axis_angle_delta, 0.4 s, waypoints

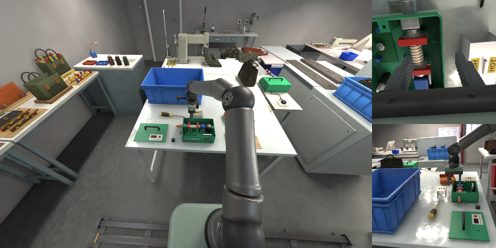R 663 129 109, 0 0 -100, 100 -2 0, 60. Base. Camera 13 152 704, 69 2 -72, 2 -100 0

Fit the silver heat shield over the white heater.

position: 9.0 -4.3 0.3; rotation: -0.15 -0.80 0.59 0.1; gripper: 2.5
